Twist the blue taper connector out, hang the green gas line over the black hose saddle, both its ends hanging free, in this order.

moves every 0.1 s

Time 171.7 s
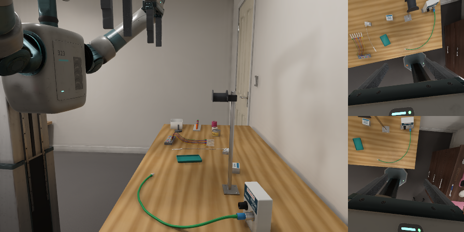C510 R461473424500600500484500401128e423423350 L478472509500600500484500401128e468421592

R499499500 L499499500
R503505499501500499500 L498499503
R509514498502500498500 L497499508
R517527495503500496500 L495500515
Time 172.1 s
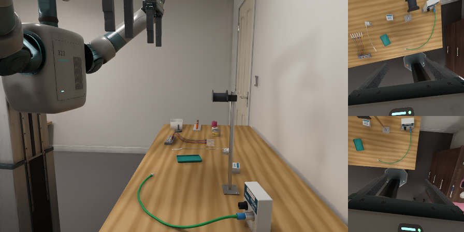C510 R463475423501600501485501401128e424424349 L478472510500600500484500401128e468421593

R524539491505499495500e505529482 L494499522
R530549487506499493500e503536477 L493499525
R534555485507499492500e502542474 L493499523
R537558483508499492500e501546474 L494499517
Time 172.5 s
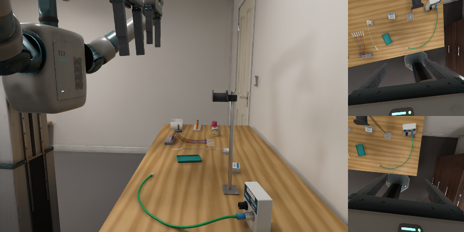C510 R472490420507599507486508401128e425434343 L476472517500600500484500401128e465423599

R538560481508499491493e499549474
R539561480508499491500e497549475
R539561479508499491492e495548477
R539560479508499491500e493547479
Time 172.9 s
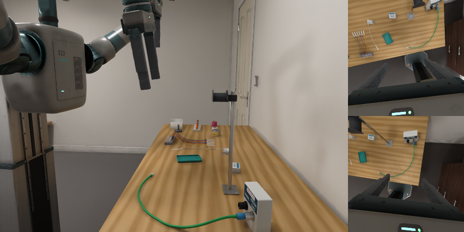C510 R485509414515597517488518402113e425448335 L476472519500600500484500401128e464424601

R539560479508499491490e492545481 L499500501
R539560480508499491500
R539560480508499491488
R539560480508499491500
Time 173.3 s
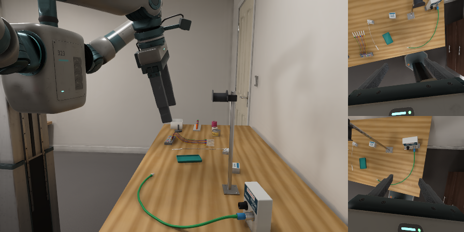C510 R497528408523594526491528404091e423462330 L476472519500600500484500401128e464424601

R539561480508499490487
R539561481508499490500e499539494
R539561483508499490488e501536496
R540560485508500490500
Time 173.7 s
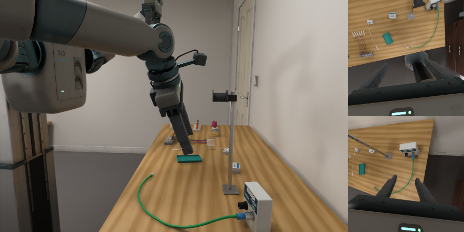C510 R510547402531589534496537407066e422474327 L476472519500600500484500401128e464424601

R540561486508500491489
R541561489507500491500
R541562492507499491491
R541561496508499490500e521541512
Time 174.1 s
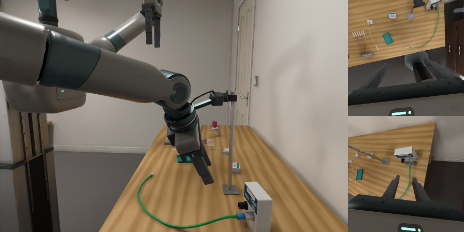C510 R522566399538583542500545411046e425486328 L476472519500600500484500401128e464424601

R540561501508500490494
R537556505506500492500
R532550509504500494500
R526540512
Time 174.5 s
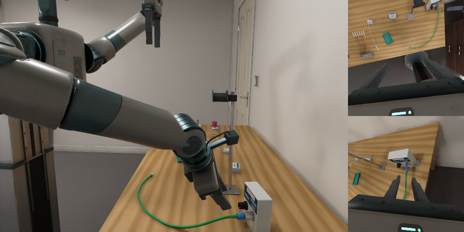C510 R533584400543577548505551414040e432498333 L476472519500600500484500401128e464424601

R520532513501501498500
R514520511
R508511507500501499497
hold
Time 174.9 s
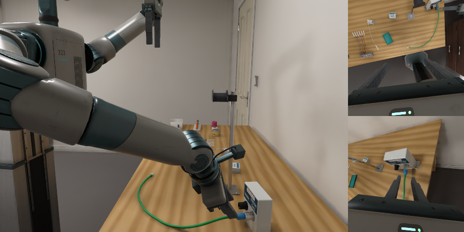C510 R538591403544576548505551414037e437504337 L476472519500600500484500401128e464424601

hold
hold
hold
R499499501
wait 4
R498498501 L498499501
R498497501 L497498501
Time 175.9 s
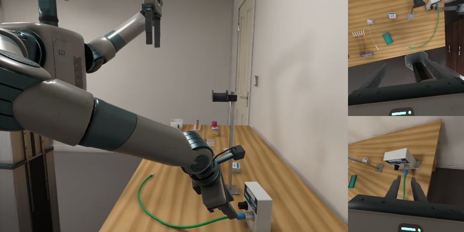C510 R538591404545576548505551414037e437505338 L476472519500600500484500401128e464424601

hold
hold
hold
hold
R504508507
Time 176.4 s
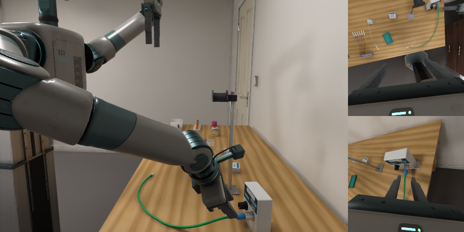C510 R538591404545576548505551414037e437504338 L476472519500600500484500401128e464424601

R509517513
R515528520e524519522
R519532523500499500500e528522527
R518532523e525524527
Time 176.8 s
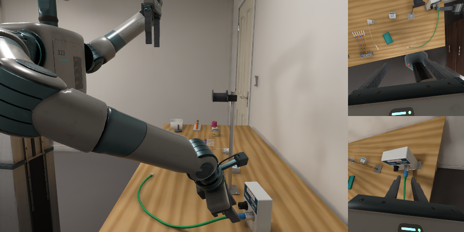C510 R542598408544576548505551414037e442509343 L476472519500600500484500401128e464424601

R516528521e521523525
R511520515500500500500
R507514511
hold
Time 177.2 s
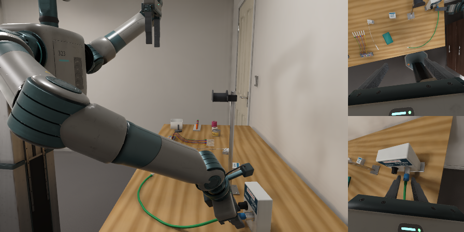C510 R546605414543576549505552415037e448515349 L476472519500600500484500401128e464424601

R501503504
hold
R499500500500500500463
hold
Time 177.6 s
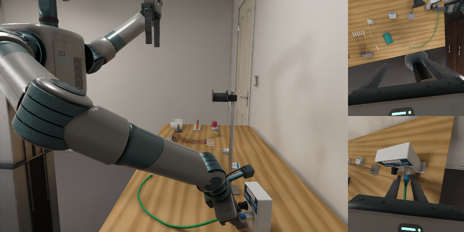C510 R547606415543576549506552415035e448516350 L476472519500600500484500401128e464424601

R499499500
hold
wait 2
R499499500496500500500
R499499500492500499500
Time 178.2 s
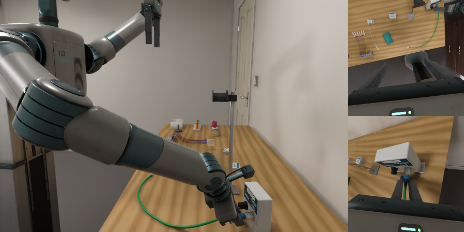C510 R547606414543576548506551414017e448515350 L476472519500600500484500401128e464424601

R498500499486500499500
R498500498482500499500
R498501498479500499500
R498500497477500499500e525472519
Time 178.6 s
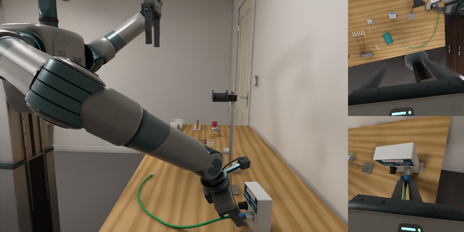C510 R547607414544583535506536407017e454506352 L476472519500600500484500401128e464424601

R498500497476499499500
R498500496475499498500
R498500496475499498500
R498499496475499498500
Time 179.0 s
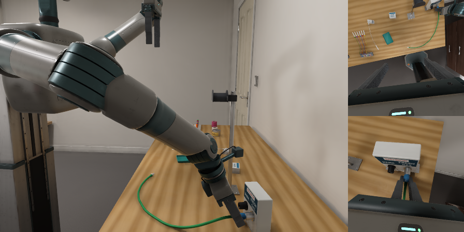C510 R547607412546588512506510401017e461501358 L476472519500600500484500401128e464424601

R498499496475499499500
R498499496475499499500 L498499500
R497498496474499499500
R497498496474499499500
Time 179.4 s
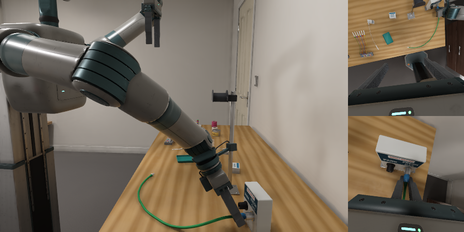C510 R547607411547587488506483402017e467500367 L476472519500600500484500401128e464424601

R497498496474499499500
R497498496475499499500
R496497496477499499500
R496497496478499499500
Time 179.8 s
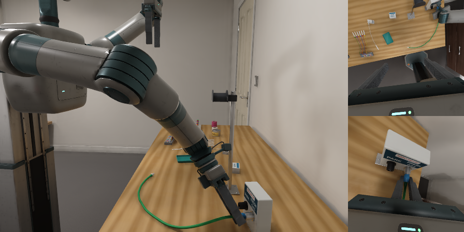C510 R547607410549580465506457410017e474500379 L476472520500600500484500401128e464424601

R495497497481499499500
R494497497484499499500
hold
hold
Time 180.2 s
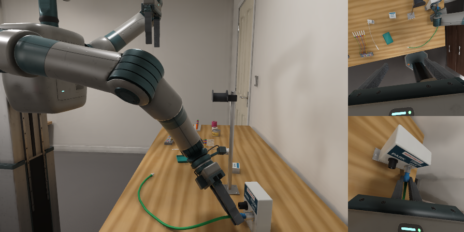C510 R545606409550572452506441419017e477502387 L476472520500600500484500401128e464424601

hold
hold
hold
R495499500
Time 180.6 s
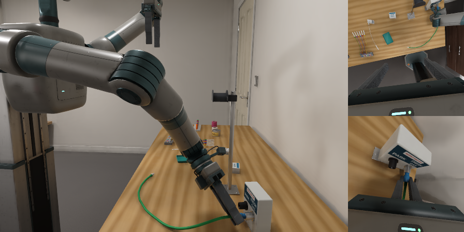C510 R545606409550571451506440420017e477502388 L476472520500600500484500401128e464424601

R490499499
R482499499
R476497499500501500500
R472491500501502500500
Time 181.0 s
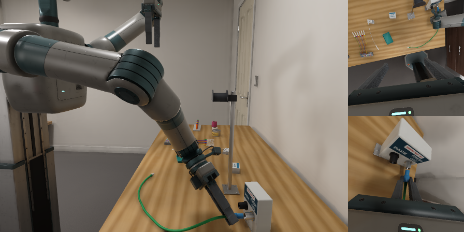C510 R540606409550571450505440420017e477502386 L476472520500600500484500401128e464424601

R471481503502505499500
R472467507505509498500
R474455512508514497500
R476446516511518496500
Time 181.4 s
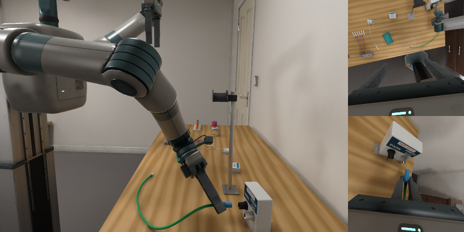C510 R532596411547573450496445416017e476497382 L476472519500600500484500401128e464424601

R479440520512520496500
R481438522513521496500
R483437524513521496500
R484437526513521495500
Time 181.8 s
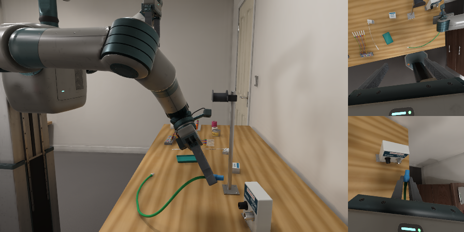C510 R527577418540578451475458413017e475487379 L476472519500600500484500401128e464424601

R485437527513521495500
R487437528513521495500
R488438529513521496500
R488438531513521496500
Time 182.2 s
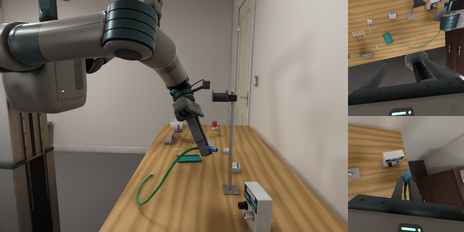C510 R523558427533582454454472416017e475478380 L476472519500600500484500401128e464424601

R489439532513521496500e502467512
R490439532513521495500e501456517
R491439533513521495500e500455518
R491439534513521495500e499458518
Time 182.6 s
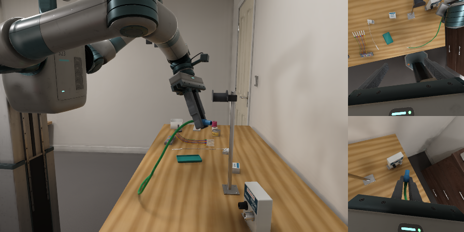C510 R520540437528587459435486425017e476466384 L476472520500600500484500401128e464424601

R491440535513521496500e497457519
R492441535513521496500e495454520
R493441536513520495500e494457521
R494441537514520495500e495464521
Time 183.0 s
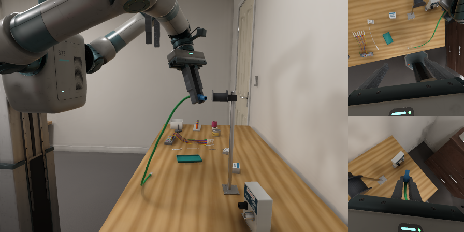C510 R518522448524591466419499441017e474452390 L476472520500600500484500401128e464424601

R496441537514520495500e495469520
R497441538514521495500
R498441538513521495500
R499442539513521495500
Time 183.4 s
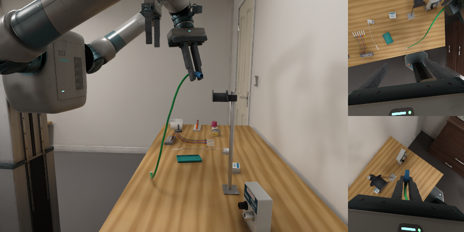C510 R517504460522594474409510461017e473442397 L476472520500600500484500401128e464424601

R501442539513520495500e491467528
R504443539513520495500e488463530
R508443538513520495500e487465532
R513443537514521495500
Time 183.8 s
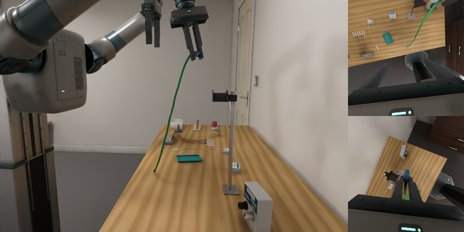C510 R519486472521596482403519484017e469431406 L476472520500600500484500401128e464424601

R520445534514521494500
R530450526513520494500
R539457517513520494500
R543469505512518495500
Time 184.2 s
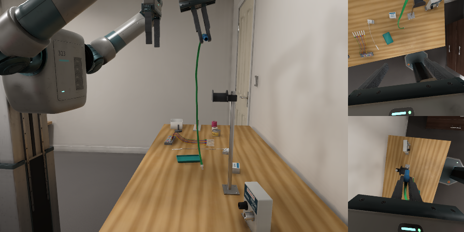C510 R529471481523597491403524508017e467426416 L476472520500600500484500401128e464424601

R543479495510515495500
R537489488507510496500
R528494487504506497500
R517497490
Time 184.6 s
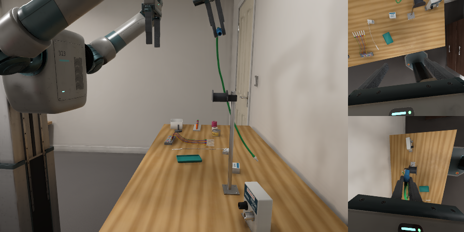C510 R540468478525597496406526521017e468427420 L476472519500600500484500401128e464424601

R508498494
hold
hold
hold
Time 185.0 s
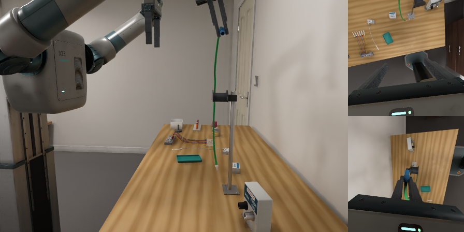C510 R542467478526596496406526522017e469428420 L476472520500600500484500401128e464424601

hold
hold
hold
R498499498
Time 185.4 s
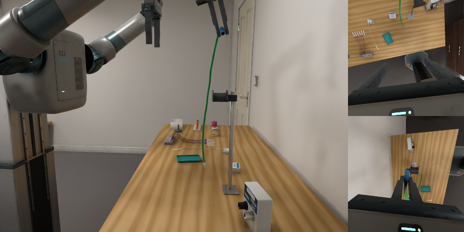C510 R542467477526596496406526522017e469428420 L476472520500600500484500401128e464424601

R497500497
hold
hold
R498499499
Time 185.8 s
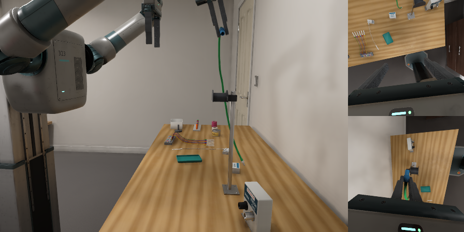C510 R542468477526596496406526522017e469428420 L476472520500600500484500401128e464424601

hold
hold
hold
hold
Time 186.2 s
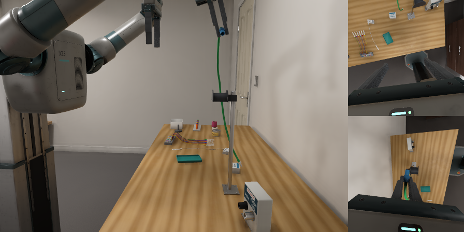C510 R542468477526596496406526522017e469428420 L476472520500600500484500401128e464424601

hold
hold
hold
hold
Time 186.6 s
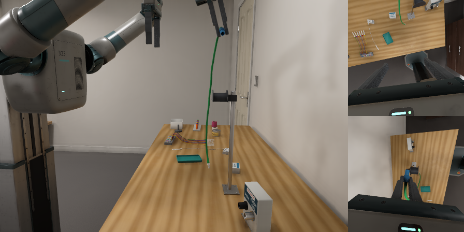C510 R542468477526596496406526522017e469428420 L476472520500600500484500401128e464424601

hold
hold
hold
hold
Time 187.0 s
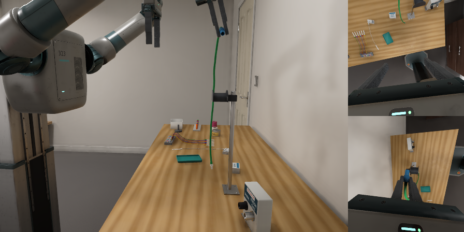C510 R542468477526596496406526522017e469428420 L476472520500600500484500401128e464424601

hold
hold
hold
hold
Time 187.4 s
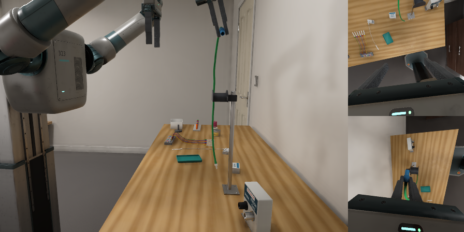C510 R542468477526596496406526522017e469428420 L476472520500600500484500401128e464424601

hold
hold
hold
hold
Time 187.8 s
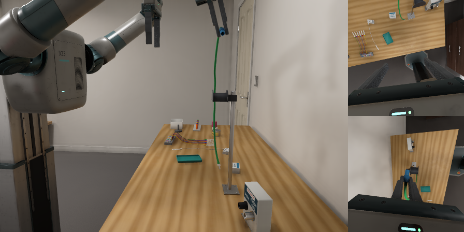C510 R542468477526596496406526522017e469428420 L476472520500600500484500401128e464424601

hold
hold
hold
hold
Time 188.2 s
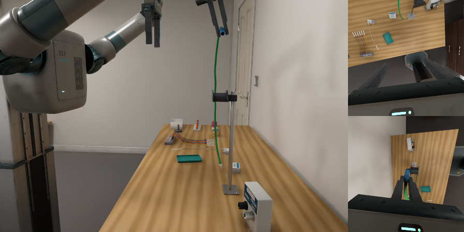C510 R542468477526596496406526522017e469428420 L476472520500600500484500401128e464424601

hold
hold
hold
hold
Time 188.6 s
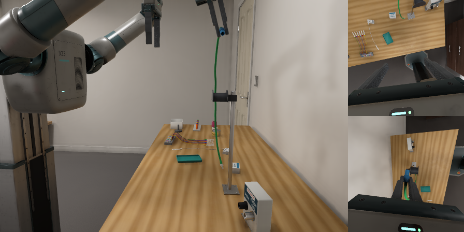C510 R542468477526596496406526522017e469428420 L476472520500600500484500401128e464424601

hold
hold
hold
hold
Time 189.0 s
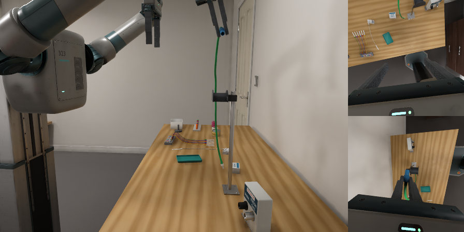C510 R542468477526596496406526522017e469428420 L476472520500600500484500401128e464424601

hold
hold
R497501488
R496503477
R496507461
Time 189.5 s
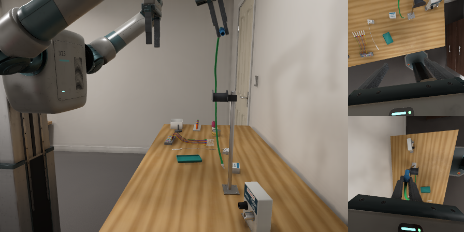C510 R542468475526596495406527521017e469428417 L476472520500600500484500401128e464424601

R495511450
R494518440
R492525435501500501500
R492533434
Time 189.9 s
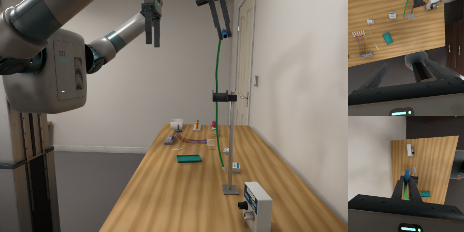C510 R541473459526596496406527522017e467430400 L476472519500600500484500401128e464424601

R492539436e491522439
R492545439500499503500
R491550444501498504500
R491556449503496507500
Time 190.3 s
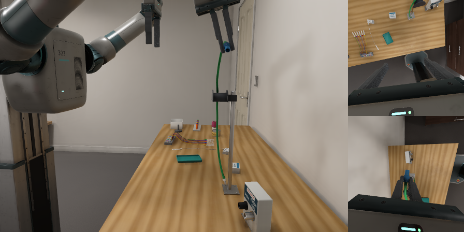C510 R539486440524597497405525521017e464438382 L476472520500600500484500401128e464424601

R492560455506495508500
R493565462508494510500
R494568468510493511500
R495570475511492512500
